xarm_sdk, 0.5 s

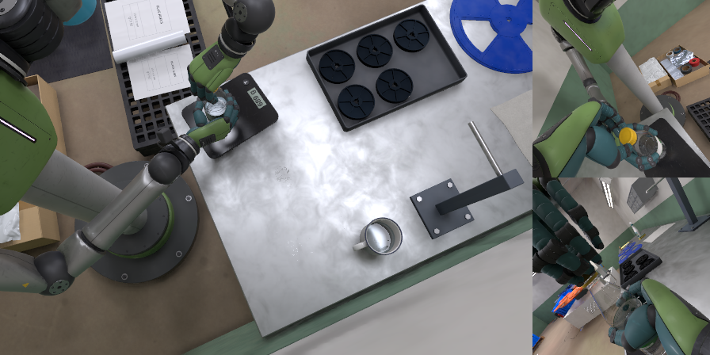R 307 377 129, -45 87 -21, 89 46 1, 36, tips 15 17 123, 21 68 125, 5 68 125, -13 74 121, -27 78 109. L 318 358 237, 0 0 -100, 52 86 0, 21, tips 16 -27 124, 22 -66 126, 4 -59 125, -12 -56 122, -27 -58 110. Camera 627 56 1071, -12 21 -97, 87 49 0
right.set_servo_cartesian([307.2, 376.9, 128.6, 176.9, -77.9, 120.6])
right.set_gripper_position(317)
right.move_thumb(15.0, 17.2, 123.3)
right.move_index(20.8, 67.7, 125.0)
right.move_middle(4.6, 68.4, 125.0)
right.move_ring(-12.6, 74.1, 121.3)
right.move_little(-27.2, 77.5, 108.7)
left.set_servo_cartesian([318.3, 357.9, 237.2, -179.9, 0.2, 149.0])
left.set_gripper_position(186)
left.move_thumb(15.7, -26.8, 124.2)
left.move_index(21.5, -66.2, 125.9)
left.move_middle(3.9, -59.5, 125.4)
left.move_ring(-12.3, -55.9, 121.5)
left.move_little(-27.3, -58.5, 109.6)

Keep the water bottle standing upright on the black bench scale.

right.set_servo_cartesian([308.6, 374.8, 127.6, 177.8, -78.0, 119.8])
right.set_gripper_position(185)
right.move_thumb(14.8, 53.1, 113.3)
right.move_index(20.1, 48.2, 119.6)
right.move_middle(4.1, 55.1, 120.1)
right.move_ring(-11.9, 68.7, 120.2)
right.move_little(-26.8, 73.2, 108.8)
left.set_servo_cartesian([319.4, 360.5, 236.4, -180.0, -0.4, 100.0])
left.set_gripper_position(27)
left.move_thumb(17.7, -59.5, 111.2)
left.move_index(19.7, -42.5, 117.0)
left.move_middle(4.1, -49.4, 121.6)
left.move_ring(-12.4, -55.8, 121.5)
left.move_little(-27.3, -58.4, 109.6)
